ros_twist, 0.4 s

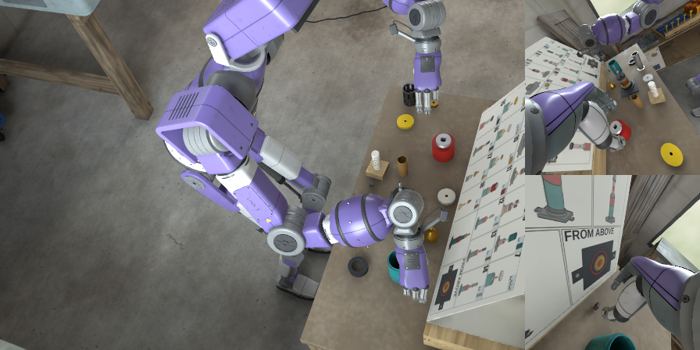R 536 -280 82, 1 -3 -100, 32 -95 3, 24, tips 15 20 124, 15 74 125, 6 43 75, -10 40 66. L 433 187 182, 1 0 -100, -26 97 0, 55, tips 15 -11 124, 24 -81 125, 6 -82 125, -10 -40 66. Base. Camera 709 -817 1527, -38 42 -82, 91 35 -23

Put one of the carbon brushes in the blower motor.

right_twist: {linear: {x: 0.003, y: 0.000, z: -0.030}, angular: {x: 0.00, y: 0.00, z: 0.00}}
right_gripper: {position: 0.024}
right_thumb: {thumb_x: 0.000, thumb_y: 0.000, thumb_z: 0.000}
right_index: {index_x: 0.000, index_y: 0.000, index_z: 0.000}
right_middle: {middle_x: 0.000, middle_y: 0.000, middle_z: 0.000}
right_ring: {ring_x: 0.000, ring_y: 0.000, ring_z: 0.000}
left_twist: {linear: {x: 0.000, y: 0.000, z: 0.000}, angular: {x: 0.00, y: 0.00, z: 0.00}}
left_gripper: {position: 0.055}
left_thumb: {thumb_x: 0.000, thumb_y: 0.000, thumb_z: 0.000}
left_index: {index_x: 0.000, index_y: 0.000, index_z: 0.000}
left_middle: {middle_x: 0.000, middle_y: 0.000, middle_z: 0.000}
left_ring: {ring_x: 0.000, ring_y: 0.000, ring_z: 0.000}
cmd_vel: {linear: {x: 0.000, y: 0.000}, angular: {z: 0.000}}
